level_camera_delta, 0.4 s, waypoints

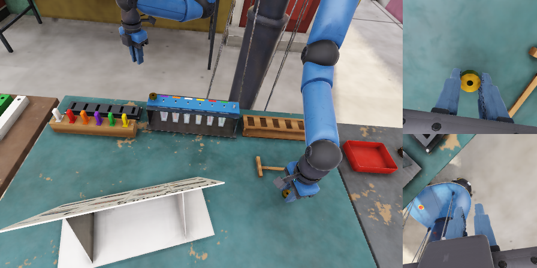R -215 530 790, 1 100 0, -84 0 55, 16. L 328 646 288, 0 100 0, -17 0 98, 28. Base. Camera 692, 6 78 62, 100 -8 0

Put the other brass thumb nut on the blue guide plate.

R500500500 L477420536501499500490 B500500500
